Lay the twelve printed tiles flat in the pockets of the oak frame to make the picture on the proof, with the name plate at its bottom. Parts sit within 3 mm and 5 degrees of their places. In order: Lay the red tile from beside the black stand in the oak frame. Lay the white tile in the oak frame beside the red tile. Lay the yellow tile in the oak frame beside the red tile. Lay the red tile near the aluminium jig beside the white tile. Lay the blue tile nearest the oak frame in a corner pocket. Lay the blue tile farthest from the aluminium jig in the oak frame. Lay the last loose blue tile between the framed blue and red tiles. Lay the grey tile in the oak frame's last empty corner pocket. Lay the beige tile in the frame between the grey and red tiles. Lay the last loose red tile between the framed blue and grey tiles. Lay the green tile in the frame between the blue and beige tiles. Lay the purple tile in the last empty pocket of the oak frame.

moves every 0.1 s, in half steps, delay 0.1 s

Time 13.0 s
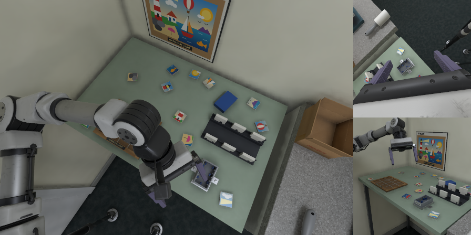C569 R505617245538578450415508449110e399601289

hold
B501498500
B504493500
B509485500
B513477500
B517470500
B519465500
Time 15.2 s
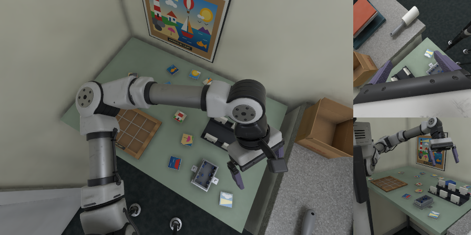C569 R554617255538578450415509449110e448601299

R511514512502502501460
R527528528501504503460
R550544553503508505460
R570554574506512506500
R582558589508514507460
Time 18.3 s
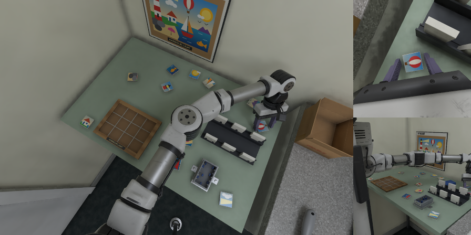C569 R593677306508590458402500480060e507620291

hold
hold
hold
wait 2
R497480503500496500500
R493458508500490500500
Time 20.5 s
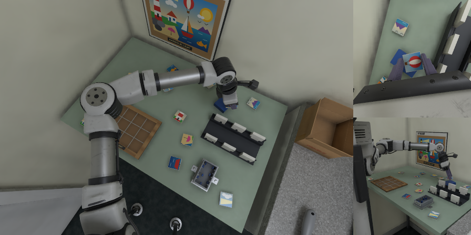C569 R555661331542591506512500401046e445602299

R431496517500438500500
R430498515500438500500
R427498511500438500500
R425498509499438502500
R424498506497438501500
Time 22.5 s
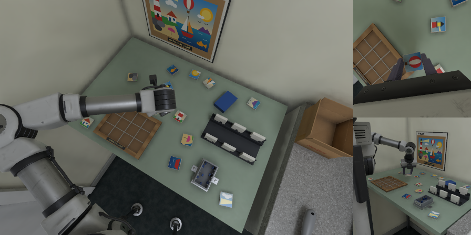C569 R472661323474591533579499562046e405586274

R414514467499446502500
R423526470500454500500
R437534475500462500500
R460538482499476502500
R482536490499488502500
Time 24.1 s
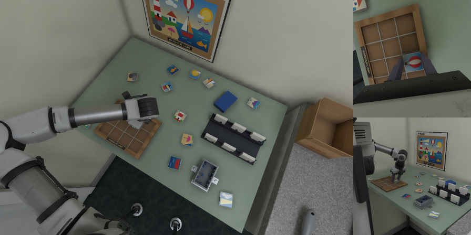C569 R454674316463591521549500587046e398591269

R500504500
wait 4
R500500500500500500514
R500500500500500500505
hold
hold
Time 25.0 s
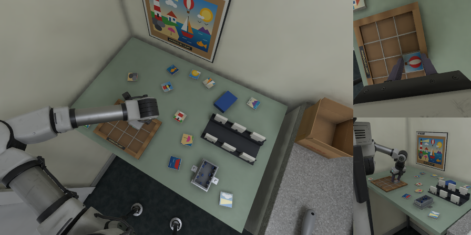C569 R454675316463591521549500587058e398592269

hold
hold
hold
hold
R500486500500500500508
R504470501
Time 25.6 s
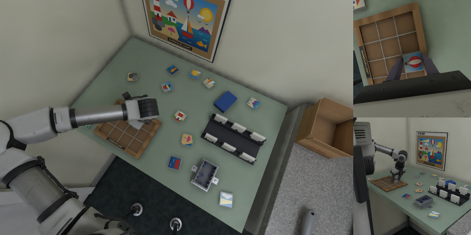C569 R454674316463591521549500587051e398592269

R518462510499502502500
R539464523501506504500
R570472542504510508500
R597478558506514508500
R611484566506516508500
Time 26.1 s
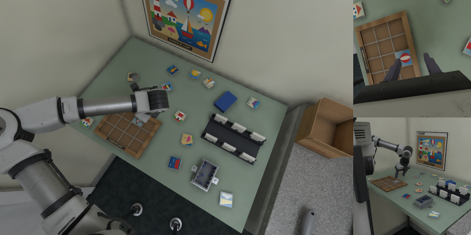C569 R467666323461589525554500584059e409588279

R613488567506516508500
R613492567508516509500
R613496567508518507500
R613500567508518507500
R613502567508516507500
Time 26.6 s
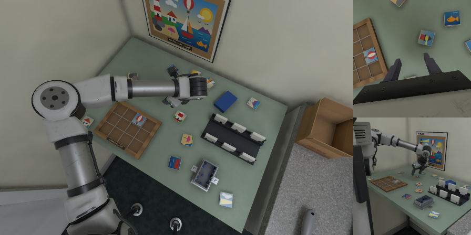C569 R496664341459584535565501576059e437590294

R613504567510516508500
R613506567510518508500
R611510566508518507500
R607514563509516505500
R595516557509514505500
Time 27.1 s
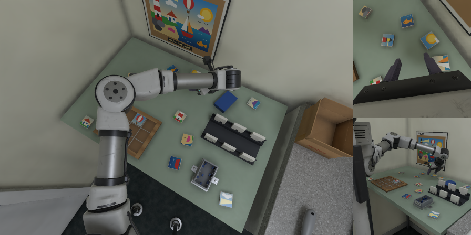C569 R524666358459578546575501566059e467597300

R577518547507512504500
R552520534506510502500
R529520520
R511512510
R503504503502502501500
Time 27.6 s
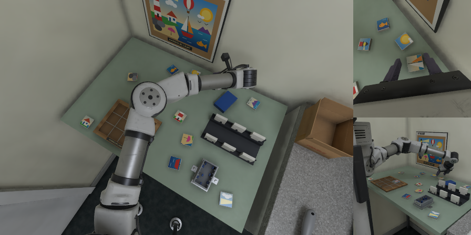C569 R537671365460576552579500561059e480603300

hold
hold
hold
hold
R500512500
R500522500
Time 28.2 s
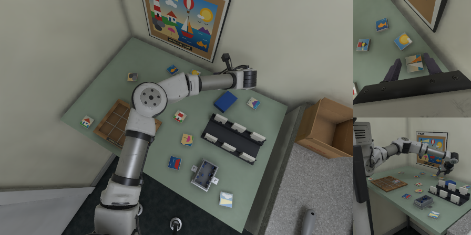C569 R536671365460575552580500560059e480603300

R502528501
R501522503
R499516502
R500510500
hold
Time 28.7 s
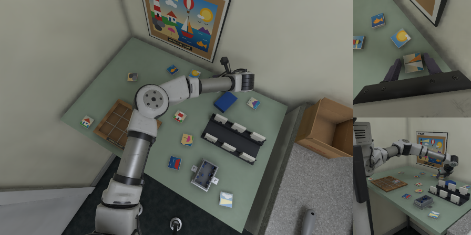C569 R536676366460575552580500560059e481606300

hold
R500500500500500500476
hold
hold
hold
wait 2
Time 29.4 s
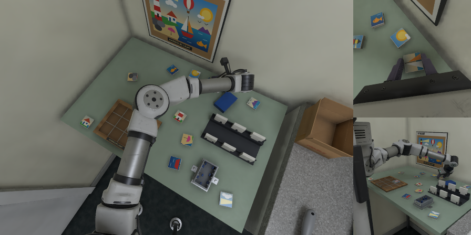C569 R537676365460575552580500560047e481606300

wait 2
R491484495500506500500
R483470488500516500500
R465460480500530500500
R451462469500544500500
R441468461498552499500
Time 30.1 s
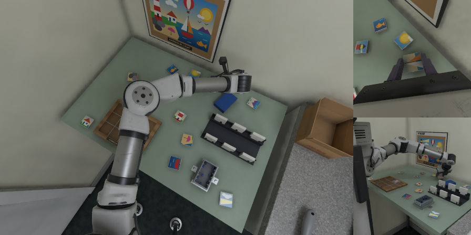C569 R532671362468575558588500548046e466597300

R439476456498556499500
R437482456498558499500
R437486456500558500500
R437490456498558499500e363488450
R437492454498558499500e360504440
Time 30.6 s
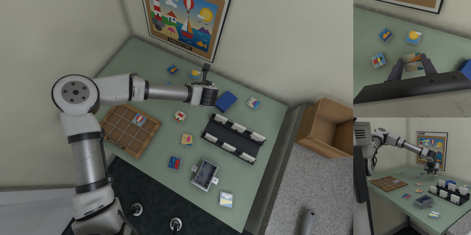C569 R516665351500575566600500500046e431587291

R437492456498560499500
R437492454500560500500e377500419
R437494454500560500500e384504411
R439494454498558499500e398510409
R442496458498554499500e419502414
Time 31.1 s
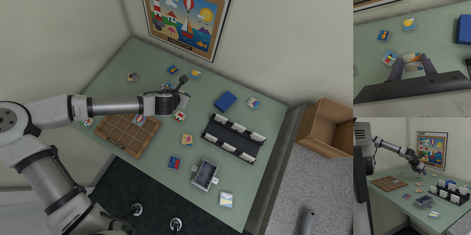C569 R501663339533576557586500450046e401588271

R448496461501550498500e437498422
R454498466501544498500e450504435
R459498472498540499500e459512446
R463500473498536499500e465524454
R463500473500536500500
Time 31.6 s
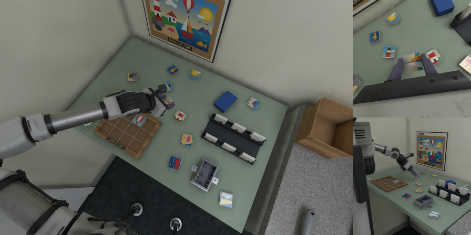C569 R489662330551576541562500422046e390589257

R456500468500542500500
R448500461500550500500
R441502455500556500500
R437504449500560500500
R435506449500562500500
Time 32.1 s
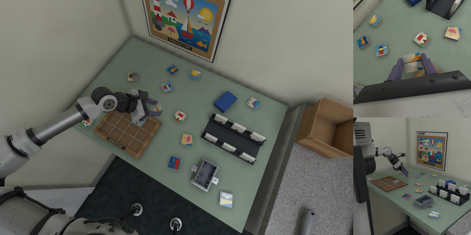C569 R475662320564575516523500403046e379610242

R432508450500562500500
R432510450500562500500
R432514450497560501500
R437518456497556501500
R447522463499548502500
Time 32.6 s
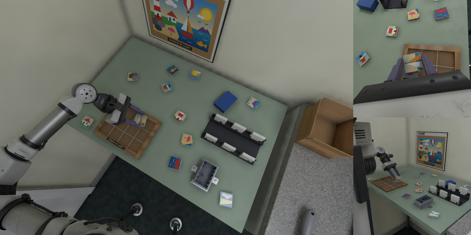C569 R459665307564575481471501404046e378619239

R463524473499534502500
R476524484499520504500
R488516492499510502500
hold
hold
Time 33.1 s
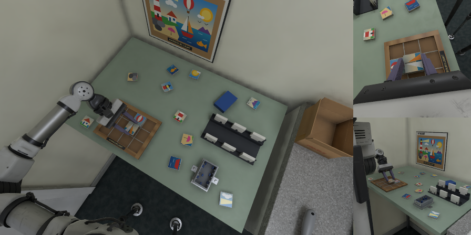C569 R452669302558575468451500413046e379621240

hold
hold
R499506502
R500514500
R500518500
R500518500
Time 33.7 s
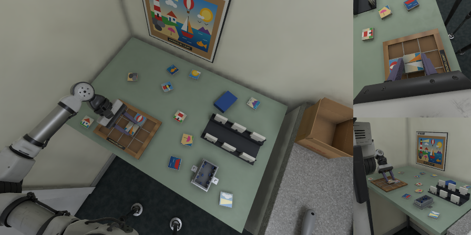C569 R452671302558575468451500413046e379621240

R500514500
R500508500
hold
hold
R500500500
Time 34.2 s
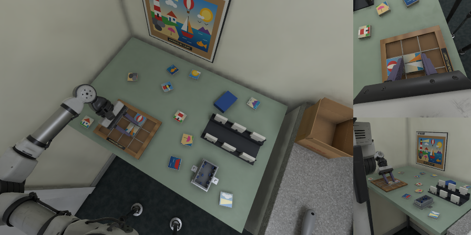C569 R452674302557575468451500413046e379623240

hold
hold
hold
R500500500500500500514
R500500500500500500505
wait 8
R501486498500500500508
R504470501500498500500
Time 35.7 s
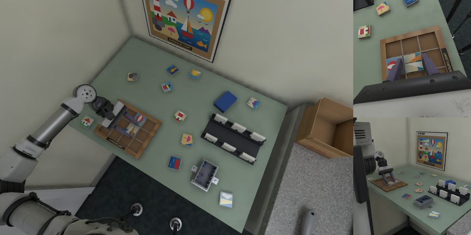C569 R452673302557575468451500413051e379622240

R514462515501490503500
R531466534501480504500
R552472553503466505500e509474528
R568480569503456505500e515468539
R575486578504452508500e518468546
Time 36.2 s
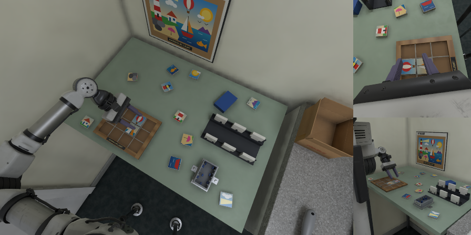C569 R461665312560578482471500404051e380616245

R576492580502450507500e525464553
R576494580502450507500e530460556
R574496582501448509500e533456558
R576498580501450509500e544450565
R575502580499450508500
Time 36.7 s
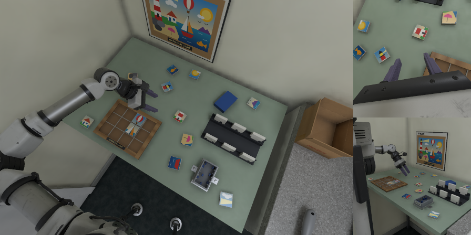C569 R480663333556582507514499401059e389605260

R574502582500450506500
R572502581500448506500
R573504579499450508500
R572504581497450508500
R572506581497450508500
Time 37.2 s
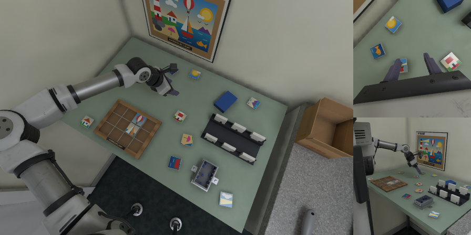C569 R497664351545586526550499414059e403593275

R570508580498450506500
R570512580496450505500
R568514580496452505500
R563516571496456505500
R552518559496462505500
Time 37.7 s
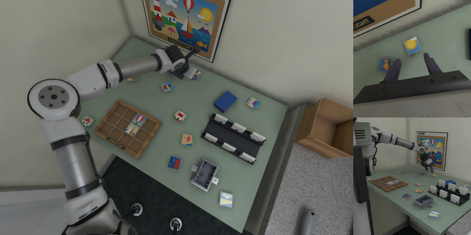C569 R516667372526589538583499445059e437587293

R535520541497472503500
R519518525499484502500
R506512513501492503500
R503506505
hold
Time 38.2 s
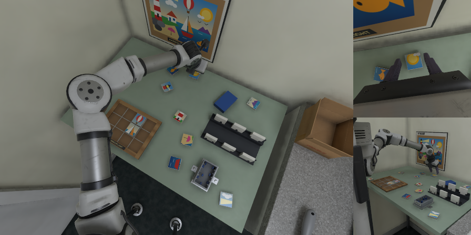C569 R522671379519590540590500457059e448590297

hold
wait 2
R500512500
R499522497
R499526497
R500522500
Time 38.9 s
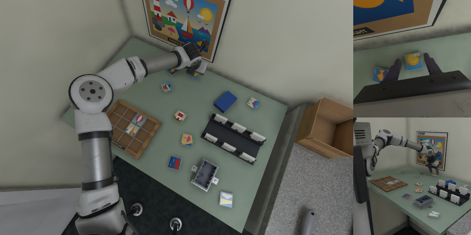C569 R522674378518590540590500457059e448592297

R500516500
R500510500
R500504500
hold
R500500500500500500476
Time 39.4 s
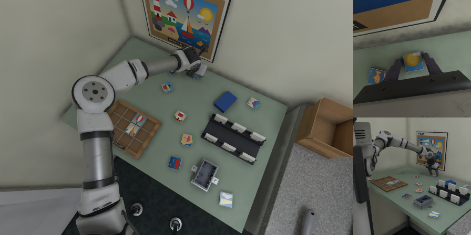C569 R521677378518590540590500457059e448593298

hold
hold
hold
hold
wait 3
R497486495500508500500
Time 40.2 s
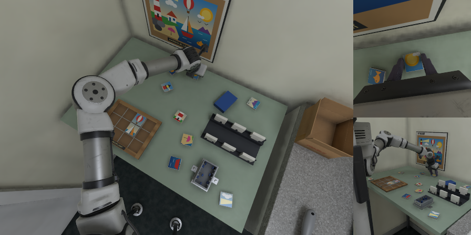C569 R521677378518590540590500457046e448593298

R492474487500518500500
R482466473500534500500
R473468461498550499500
R469472454498560499500
R468478451498562499500
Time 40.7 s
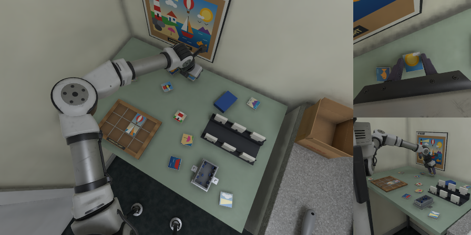C569 R517670371530590531572500430046e435592294

R467484449500564500500
R465486448500564500500
R465488448498564499500
R465490448498564499500
R465492448498566499500
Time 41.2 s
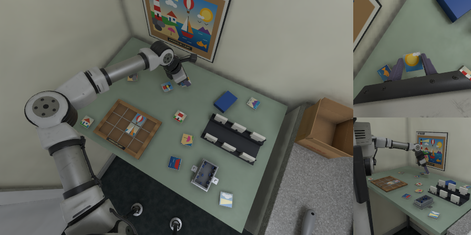C569 R508666358542590511524501403046e420599289

R465492448498566499500
R463494447498564499500
R463496447498564499500
R461496447500564500500
R461496447500566500500
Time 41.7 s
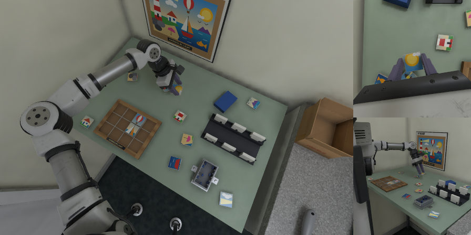C569 R499664345542590486468501405046e414606286

R460498449499566502500
R460498449497564501500
R460498449497564501500
R460500449498564499500
R460502451500564500500
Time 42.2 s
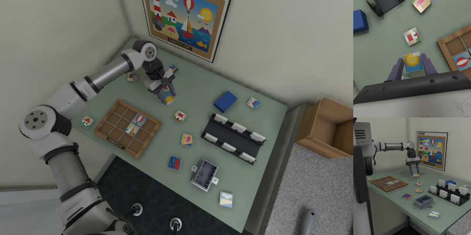C569 R488664331528590466422501438046e412608285

R457502452499564502500e497490497
R458502450499564502500
R457502452499564502500
R459504453500564500500
R458506454500564500500e494466492
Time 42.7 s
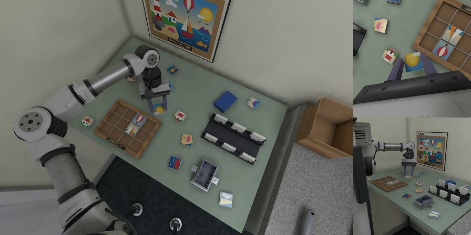C569 R478665319505590457401500490046e409607283

R458510454498564499500e491462489
R458510454499562502500e492458487
R463514458500556500500e494464487
R469514466500546500500e492472487
R478516478498532499500
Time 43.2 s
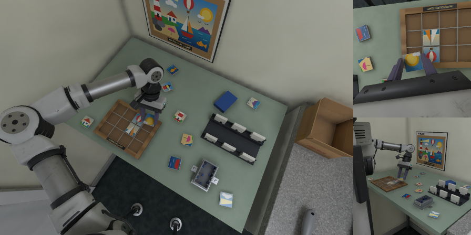C569 R468668308483590460408500540046e407597279

R487518487500520500500
R494512494500510500500
hold
R500500500
hold
hold
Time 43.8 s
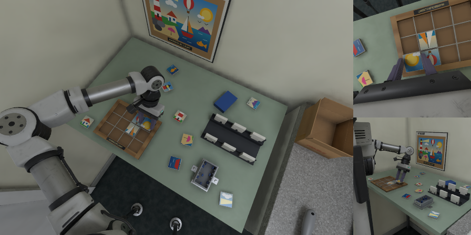C569 R466670306479590462413500549046e406598279

R500506500
R501512498
R501518498
R502516501
R500512500
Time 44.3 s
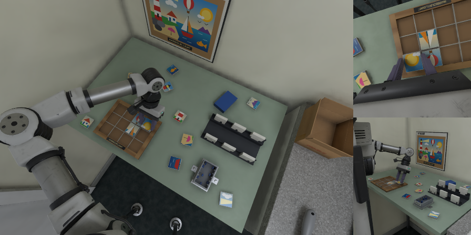C569 R467673306479590462413500549046e406600279

R500508500
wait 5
R500500500500500500514
R500500500500500500505
hold
hold
